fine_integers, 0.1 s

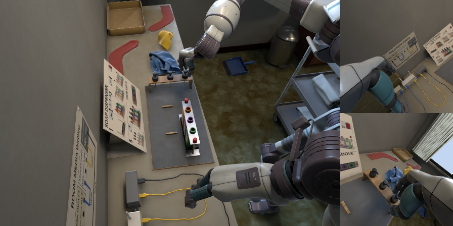R 612 -340 186, 0 1 -100, 47 -88 -1, 36, tips 21 30 153, 34 86 154, 9 86 154. L 566 414 513, 0 0 -100, -100 0 0, 119, tips 21 13 152, 30 -130 154, 6 -130 154. Base. Camera 685 579 1054, 1 -59 -81, -100 -2 0
61245,-33953,18589,-30374,-7637,2,3585,2132,2990,15318,3375,8595,15438,868,8635,15423,56620,41373,51309,22201,-22201,19,11900,2136,1350,15194,2994,-12958,15361,581,-13009,15449,0,0,0

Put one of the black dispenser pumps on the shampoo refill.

61533,-37879,17889,-30917,-5514,-31,3572,2152,3019,15315,3373,8602,15435,865,8642,15419,56628,41371,51312,22207,-22202,-4,11900,2136,1349,15194,2994,-12958,15361,582,-13009,15449,-1,1,1
